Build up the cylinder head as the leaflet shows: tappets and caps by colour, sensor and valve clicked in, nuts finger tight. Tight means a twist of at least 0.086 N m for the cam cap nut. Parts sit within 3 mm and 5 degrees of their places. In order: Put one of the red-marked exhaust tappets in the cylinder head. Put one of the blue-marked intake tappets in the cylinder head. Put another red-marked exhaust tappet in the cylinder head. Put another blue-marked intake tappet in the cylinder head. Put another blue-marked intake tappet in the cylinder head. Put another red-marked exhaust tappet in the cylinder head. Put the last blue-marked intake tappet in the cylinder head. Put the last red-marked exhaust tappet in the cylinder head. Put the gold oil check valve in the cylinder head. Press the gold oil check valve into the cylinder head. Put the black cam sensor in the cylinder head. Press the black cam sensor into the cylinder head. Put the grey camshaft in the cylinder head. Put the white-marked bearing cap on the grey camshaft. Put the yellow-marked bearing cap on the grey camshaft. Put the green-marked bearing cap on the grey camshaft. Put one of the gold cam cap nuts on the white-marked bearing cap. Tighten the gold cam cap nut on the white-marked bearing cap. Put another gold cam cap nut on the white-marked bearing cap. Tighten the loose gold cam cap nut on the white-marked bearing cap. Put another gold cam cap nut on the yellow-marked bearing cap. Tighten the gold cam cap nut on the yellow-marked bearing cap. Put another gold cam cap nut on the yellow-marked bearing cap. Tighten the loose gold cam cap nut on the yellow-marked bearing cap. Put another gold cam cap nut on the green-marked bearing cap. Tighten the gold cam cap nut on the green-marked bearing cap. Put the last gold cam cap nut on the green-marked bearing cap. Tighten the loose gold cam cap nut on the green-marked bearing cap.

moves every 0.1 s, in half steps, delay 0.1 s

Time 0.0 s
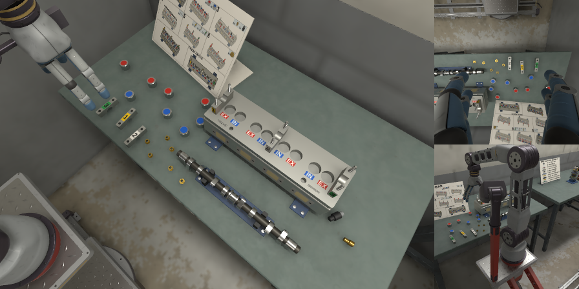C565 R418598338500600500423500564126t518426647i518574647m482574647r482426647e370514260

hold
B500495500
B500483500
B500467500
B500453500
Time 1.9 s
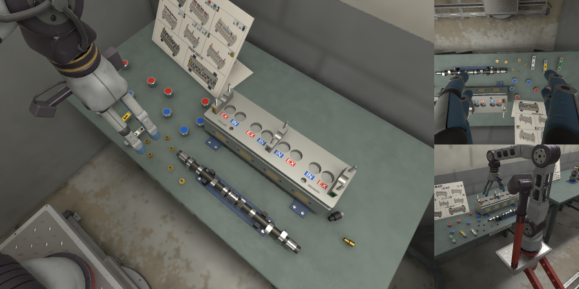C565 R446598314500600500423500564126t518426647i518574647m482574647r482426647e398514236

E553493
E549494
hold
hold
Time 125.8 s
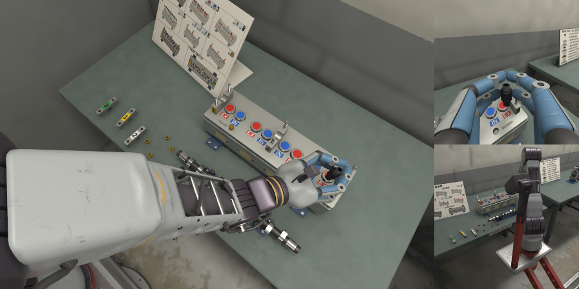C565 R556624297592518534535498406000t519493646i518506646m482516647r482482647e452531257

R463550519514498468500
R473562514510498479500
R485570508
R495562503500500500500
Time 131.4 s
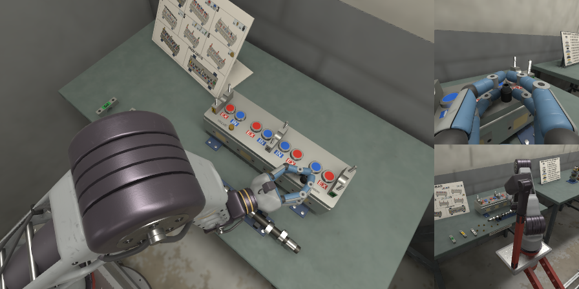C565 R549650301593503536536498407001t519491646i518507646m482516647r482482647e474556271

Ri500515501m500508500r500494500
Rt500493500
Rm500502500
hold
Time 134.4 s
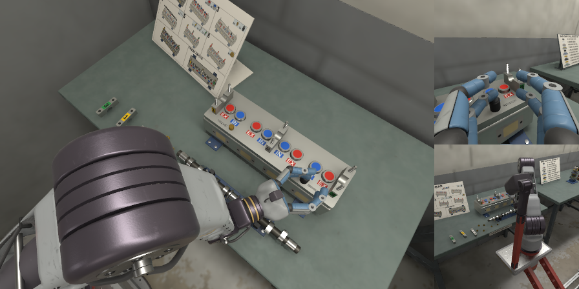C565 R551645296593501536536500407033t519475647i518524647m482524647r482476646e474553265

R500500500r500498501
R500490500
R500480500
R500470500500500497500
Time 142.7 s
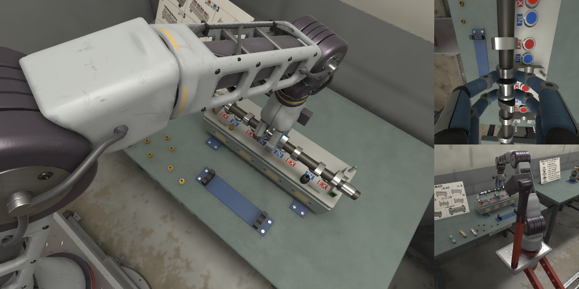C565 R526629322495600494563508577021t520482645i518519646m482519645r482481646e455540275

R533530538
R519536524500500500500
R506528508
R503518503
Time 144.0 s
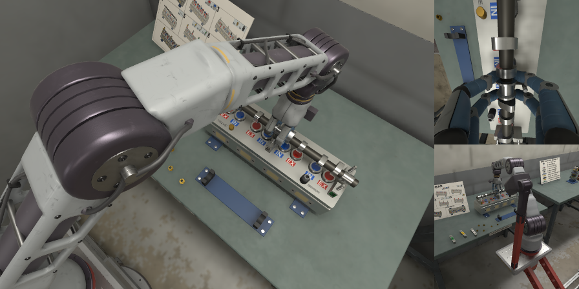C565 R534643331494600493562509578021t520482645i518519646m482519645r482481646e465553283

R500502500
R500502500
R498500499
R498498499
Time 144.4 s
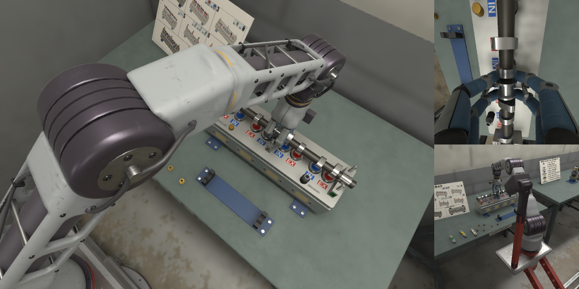C565 R534647331494600493562509578021t520482645i518519646m482519645r482481646e466554284

R498496499
R500496500t499536478i500450462r500551462
hold
R500490500
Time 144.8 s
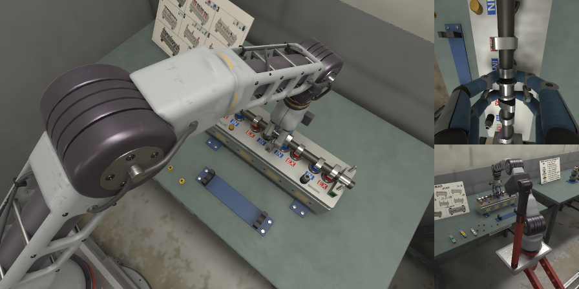C565 R534649331494600493562509578021t519482645i518519646m482519645r482481646e466555284

hold
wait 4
R498490499
hold
hold
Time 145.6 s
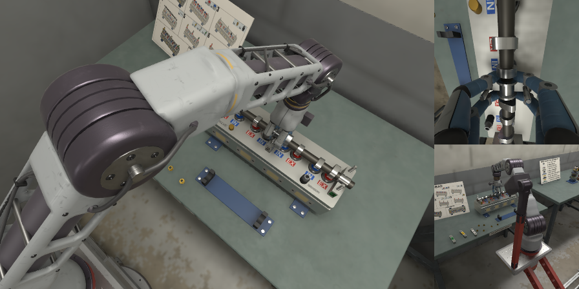C565 R534649331494600493562509578017t519482645i518516645m482520645r482482646e466555284

hold
R500500500t499532481i500456469m500454469r500546468
Rt499516493i500476488m500473488r500526487
Rt499494500i500505499m500501499r500497499
Rt499486502i500516502m500512501r500486501
Rt499485502i500518502m500513501r500485501
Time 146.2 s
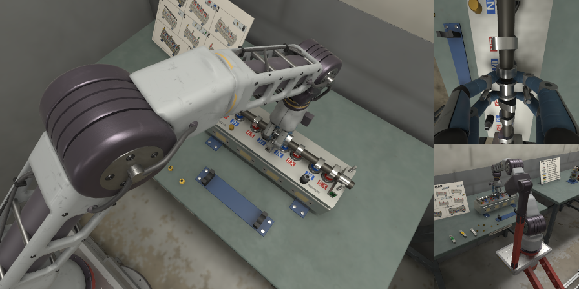C565 R534649331494600493562509578020t519480645i518516645m482521646r482480646e466555284

R500498500i500521502m500512501r500487501
Rt500498500i500522501m500505500r500496500
Ri500524502m500501500
Ri500525502m500498500r500502500
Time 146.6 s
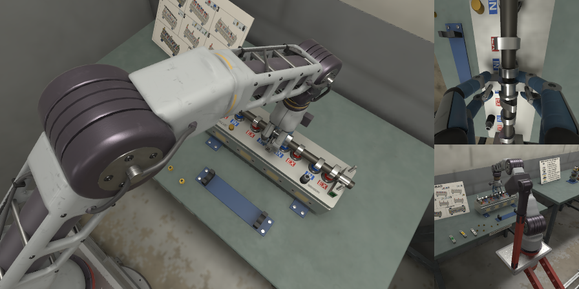C565 R534649331494600493562509578038t518466647i518521645m482534647r482466647e466555284

Ri500527502
R505500504i500529501
Ri500531501
Ri500532501
R506492505i500534501
R505478507i500536500
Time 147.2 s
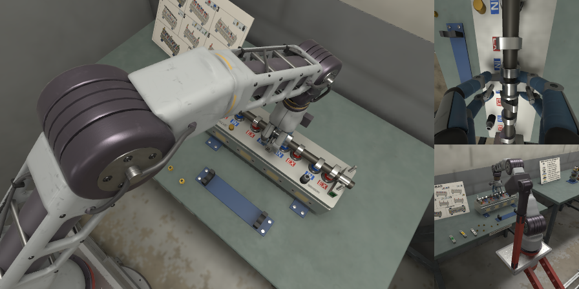C565 R533649330494600493561510578039t519467647i518523645m482532647r482468647e466554284

R505458507t500504500i500510502m500496500r500504500
R506434508t500507500i500503501m500493500r500505500
R498436499i500500499m500495500r500505500
R494446500500500500500t500506500m500495500r500505500
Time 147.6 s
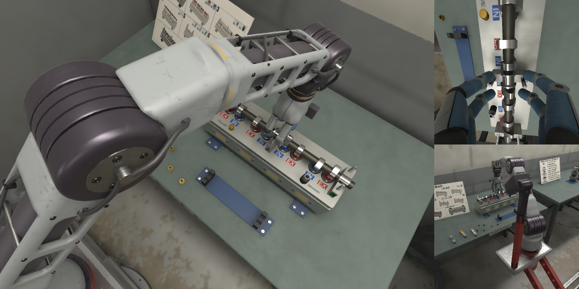C565 R534639331494600493562509578045t519472647i518534647m482528647r482471647e464552283

R480464502500492500500t500505500m500495500r500505500
R458480507500484500500t500504499i500490499m500494499r500506499
R433492512500474500500t500516494i500468493m500476491r500524491
R411502516501466498500t500501500i500499500m500499500r500501500
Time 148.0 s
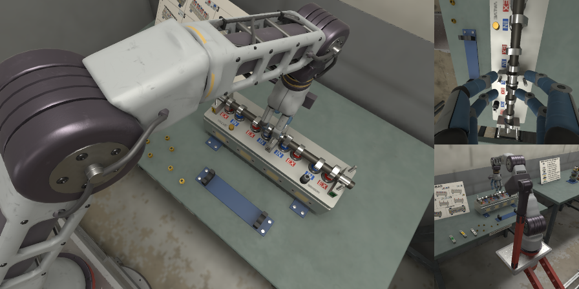C565 R528632332495600493556508582039t519479646i518534646m482521646r482478646e460547281

R394508518503458500500t500496501i500506501r500495502
R384510517503454500500t500492503i500509503
R380516519503454500500i500497501
R378518521503454500500i500493500
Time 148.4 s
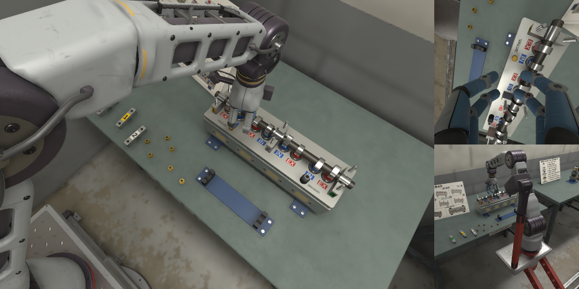C565 R505634335498600494528506596036t519479646i518531647m482521646r482479646e446537280

R381520520503454500500i500495500
R381520520502452501500i500495500
R380524519502452501500i500496500
R381528520502454501500
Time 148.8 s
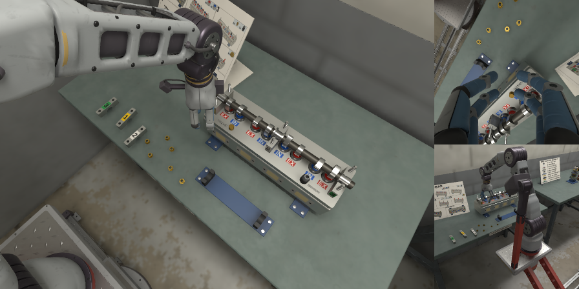C565 R480638339501600495494505600030t519478647i518524647m482521646r482478647e432529278

R382528519503454503500
R384530520503454503500
R384534520503454503500
R384538520503456503500
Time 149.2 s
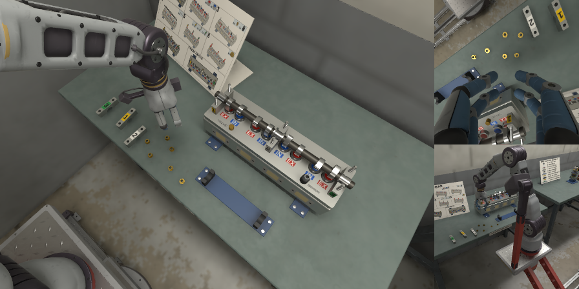C565 R455645343501600497461503592028t519478647i518522647m482521646r482478647e421526278

R388544518503456503500
R391550518503458503500
R403560516502462501500
R422564513502468501500
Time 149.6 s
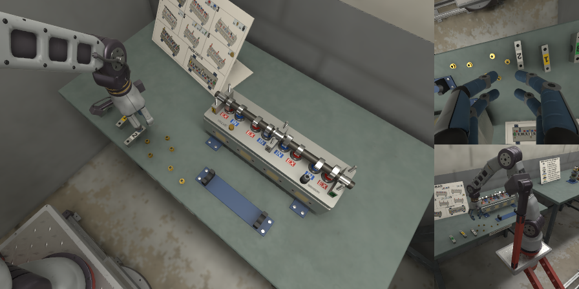C565 R432655347501600499434501575028t519478647i518522647m482521646r482478647e413526282

R445568509500478503500
R471568504500488503500
R490560502
R499544502
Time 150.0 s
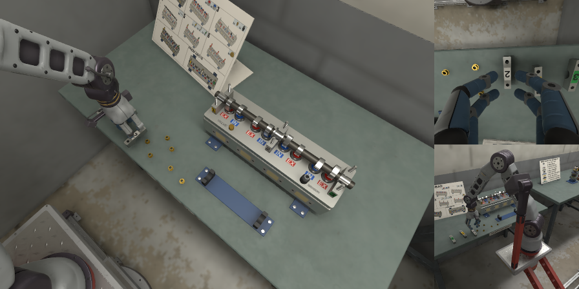C565 R422669349500600499424501565028t519478647i518522647m482521646r482478647e410531292

R499526502
hold
R500502500
hold
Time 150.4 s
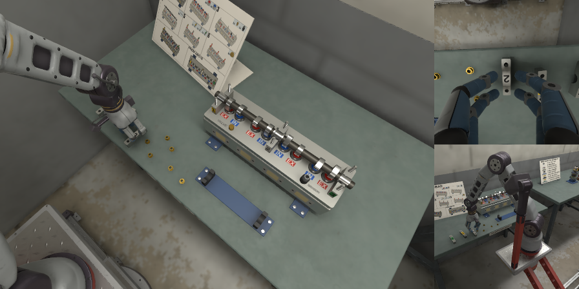C565 R422674349500600499424500565028t519478647i518522647m482521646r482478647e410534296

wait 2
R500510500
R500522500
R500528500
R500528500t500502500i500498500m500499500r500502500
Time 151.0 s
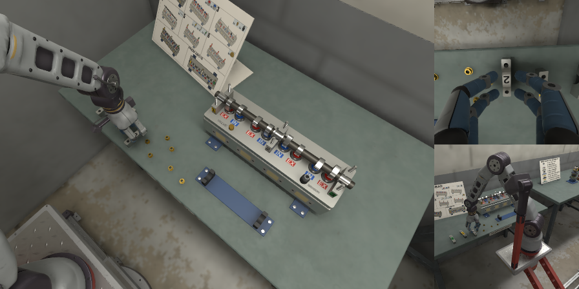C565 R422676349500600500424500565028t519478647i518522647m482521646r482478647e411535298

R500524500t500505500i500495500m500496500r500505500
R500518500t500505500
Rt500505500i500495500m500496500r500505500
Rt500505500i500495500m500496500r500505500
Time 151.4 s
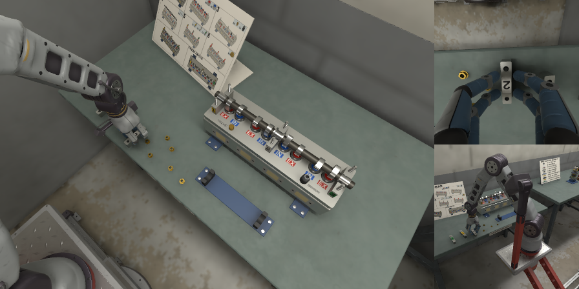C565 R422681349500600499424500565020t519482647i518519647m482519646r482482647e412538301

R500500500t500505500i500495500m500496500r500505500
Rt500501500i500499500m500495500r500502500
Rt500508496i500488495m500489496r500512495
Rt500517491i500476488m500478489r500523488
Rt500523488i500467482m500469483r500532482
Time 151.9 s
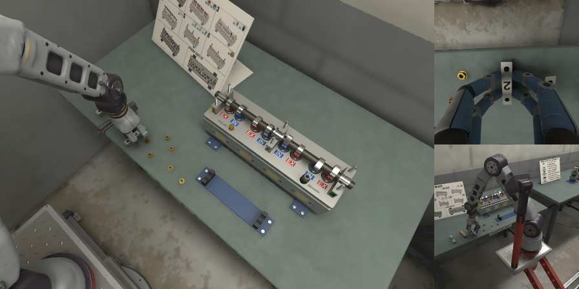C565 R422681349500600500424500565014t519486647i518516647m482515647r482485647e412538301

Ri500468483
R500496500r500530484
R500484500
R500468500
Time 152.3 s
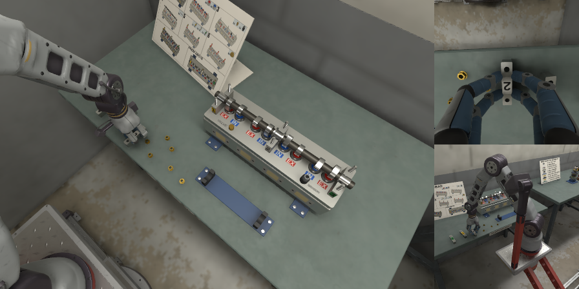C565 R422681349500600499424500565011t519487646i518515646m482514646r482487646e412538301

R504446498
R513426497
R528410495
R548404493
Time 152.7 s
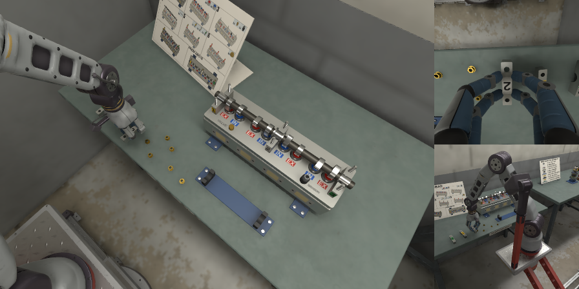C565 R423670349500600500424500565011t519487646i518515646m482514646r482487646e411532294

R570408488
R588420485
R602432484
R608442481
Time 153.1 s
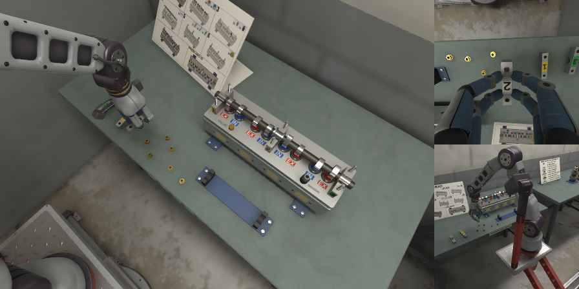C565 R436651346500600500424500565011t519487646i518515646m482514646r482487646e414526281

R612452482500498500500
R615458481
R618464481
R619468480
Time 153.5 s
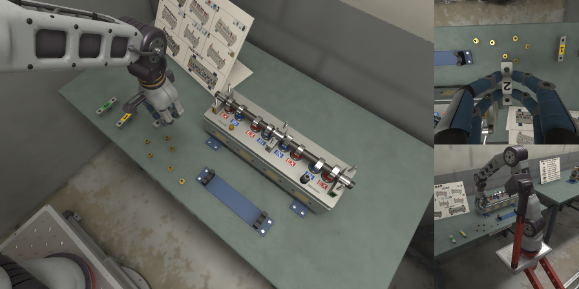C565 R460641343499600500423499564011t519487646i518515646m482514646r482487646e421525276

R620474481
R620476481500498497500
R620480481
R620480478
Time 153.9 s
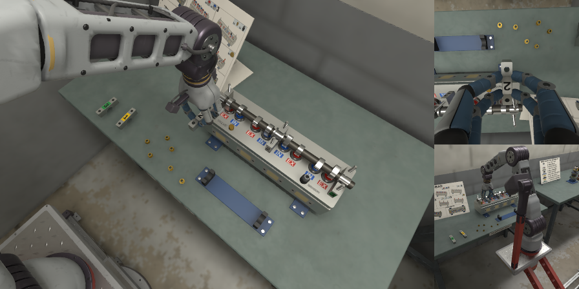C565 R485634339499600500423499564011t519487646i518515646m482514646r482487646e432528276

R622484479
R622488479
R616494480498498499500
R606496482
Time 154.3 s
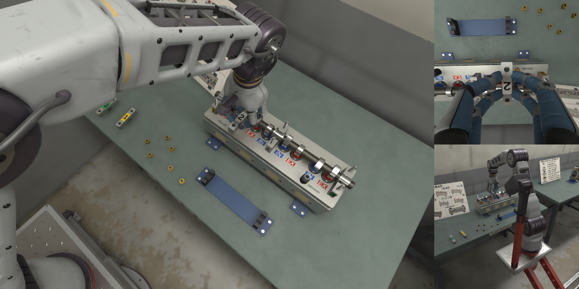C565 R511631335499600500423500564011t519487646i518515646m482514646r482487646e445535277

R591500485
R573504488
R548510493
R527514496
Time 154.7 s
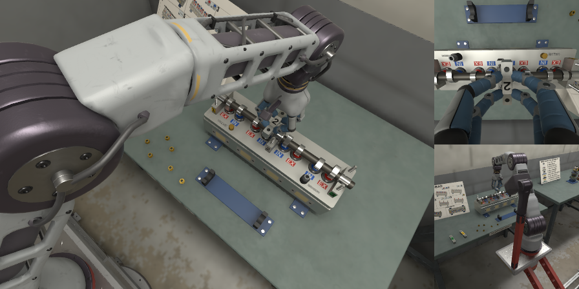C565 R531631332500600499422500563011t519487646i518515646m482514646r482487646e457544279

R511510499
hold
R500500500
hold
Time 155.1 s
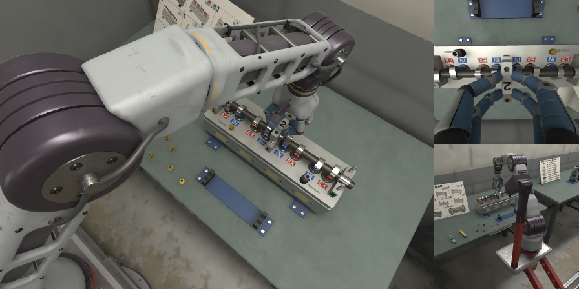C565 R534633331500600499422500563011t519487646i518515646m482514646r482487646e460546279

hold
R500504500
R500508500
R500510500
R500510500
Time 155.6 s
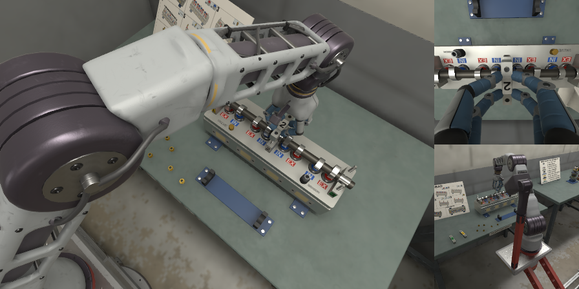C565 R534634331500600499422500563011t519487646i518515646m482514646r482487646e460546279

R500510500
R500508500t500521490m500470483
R500504500
hold
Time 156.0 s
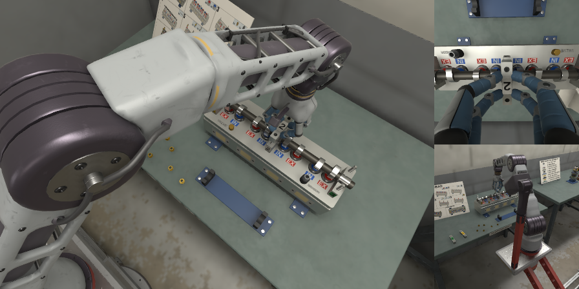C565 R534636331500600499422500563011t519487646i518515646m482514646r482487646e461547280

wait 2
R500506500
R500514500
R500522500
R500522500
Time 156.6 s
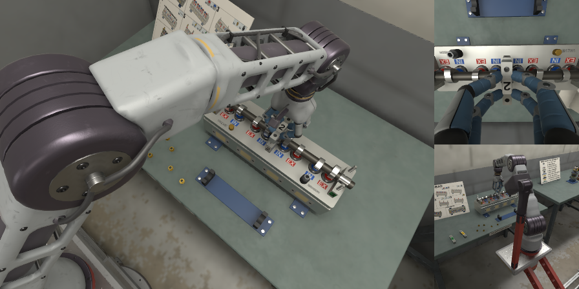C565 R534637331500600499422500563011t519487646i518515646m482514646r482487646e461547280

R500520500
R500516500
R500512500
R500508500
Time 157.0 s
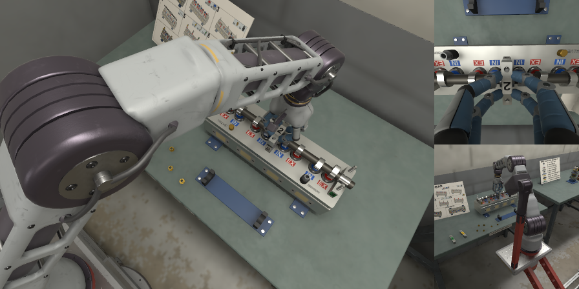C565 R534642331500600499422500563011t519487646i518515646m482514646r482487646e462548280

hold
hold
hold
Rt500511496i500483493m500484493r500516494
Rt500499500i500499500m500499500r500501500
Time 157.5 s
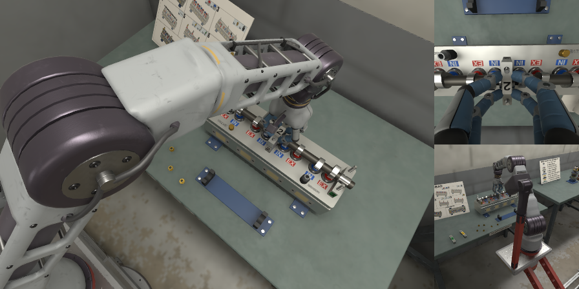C565 R534643331500600499422500563011t519487646i518515646m482514646r482487646e462549280

Ri500501500m500501500r500499500
hold
Rt500500499i500500499m500500499r500500499
Ri500500499m500500499r500500499
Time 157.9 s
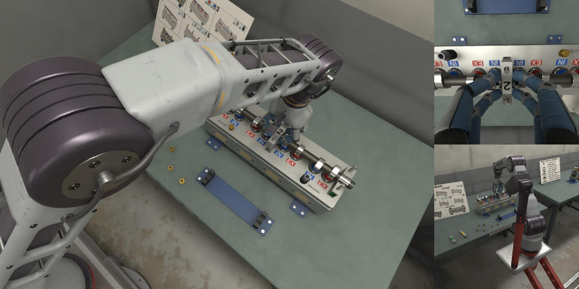C565 R534643331500600499422500563016t519485647i518517647m482517646r482484647e462549281

Rt500496500i500503500m500503500r500497500
Rt500496500i500504500m500504500r500496500
Ri500503500m500503500r500497500
R500502500i500501500m500501500
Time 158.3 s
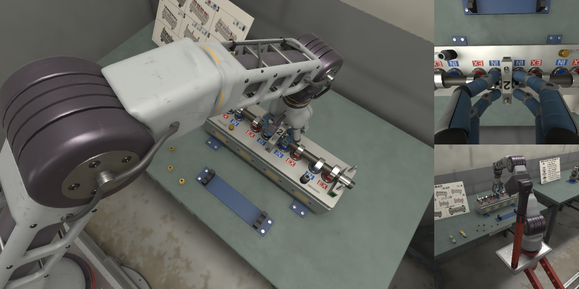C565 R534643331500600499422500563023t519481646i518520646m482519646r482481646e462549280

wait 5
Rr500498501
R500502500
hold
hold
hold
R498486499
R497472500r500498501
R486466504r500499500
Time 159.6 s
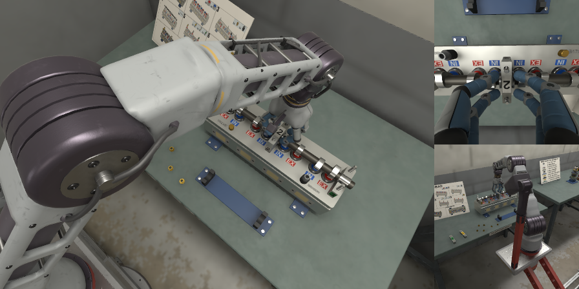C565 R534641331500600499422500563024t519480646i518520646m482520646r482480647e462548280

R471470510t500498501i500502501m500502501r500499500
R445474516
R421484523500498500500t500498500i500501500r500499500
R398490532m500501500
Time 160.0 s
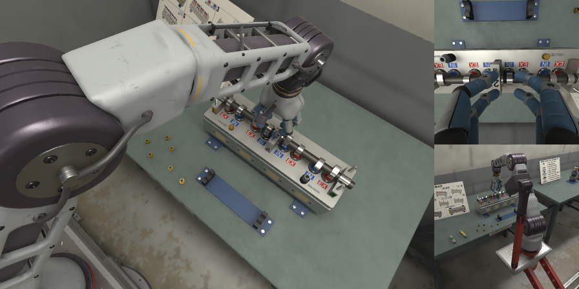C565 R526635333500600500422501563027t519479647i518522647m482521647r482479647e457544280

R384494536502498501500
R376498539500498503500
R376500539499498502500
R376504539500496500500
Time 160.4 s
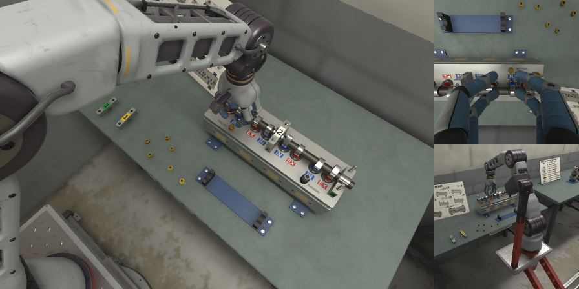C565 R501635341500600500421500561027t519478646i518521647m482522647r482478647e443535280

R375506537
R377510538
R377512538500498503500
R377516538
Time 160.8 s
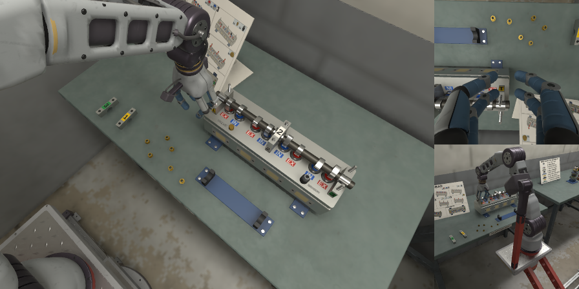C565 R475636349501600500420501560027t519478646i518522647m482522647r482478647e430529280

R377520538500496500500
R377524538
R378528536
R380532538500498503500
